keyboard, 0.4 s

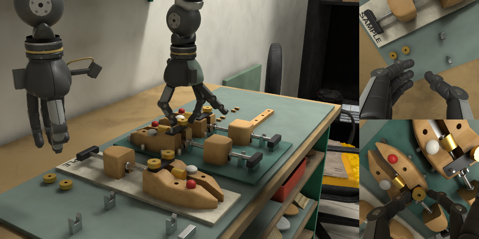R 10 331 918, 0 100 0, 91 0 41, 29, tips 0 -25 145, 23 103 129, 0 23 147, -23 102 129. L -221 281 664, 0 100 0, 49 0 -87, 20, tips 0 19 145, 23 -18 147, 0 -18 147, -23 -18 147. Base. Camera 1320, 0 34 94, 100 -1 0

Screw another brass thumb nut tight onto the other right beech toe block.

R> w1 e9 x22 thumb 0 2 0 middle 0 -2 0 L> x1
